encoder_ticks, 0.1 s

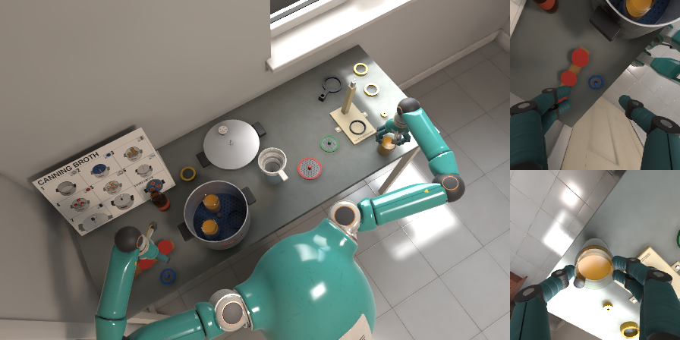R joints 117 143 -95 102 103 -89 -53, 246 -638 95, -1 -1 -100, 80 59 -1, 53, tips 0 -37 146, 12 32 147, -12 33 147. L joints 144 106 -83 120 -61 105 -101, 379 334 220, 0 0 -100, -87 -50 0, 69, tips 0 44 145, 12 -43 147, -12 -43 147. Torso joints 351. Base. Camera -39 151 1424, 35 -20 -92, -59 -81 -5
3381,3678,968,3206,3225,1039,1441,53,0,-37,146,12,32,147,-12,33,147,3682,3251,1098,3418,1356,3247,896,69,0,44,145,12,-43,147,-12,-43,147,351,0,0,2048

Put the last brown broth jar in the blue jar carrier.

3381,3678,969,3205,3225,1039,1441,35,0,-11,138,12,16,142,-12,16,142,3682,3251,1098,3418,1356,3247,896,70,0,44,145,12,-43,146,-12,-43,146,351,0,0,2048
